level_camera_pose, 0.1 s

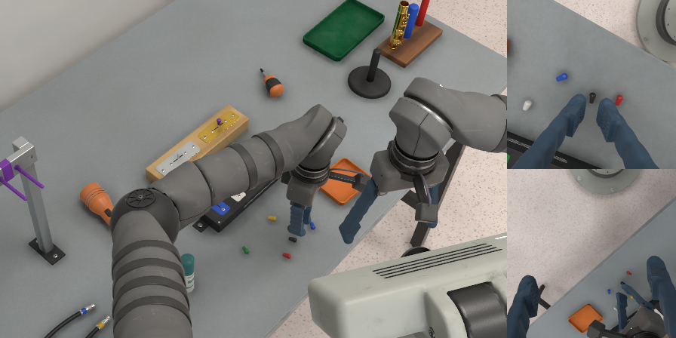R 277 973 696, 0 100 0, -97 0 -26, 124. L 169 1191 847, 0 100 0, -39 0 -92, 14. Camera 1252, 5 77 63, 100 -7 0
R569743424500600500403500474124 L542798462500600500461500408014

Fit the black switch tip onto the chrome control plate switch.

L542801462500600500461500408014
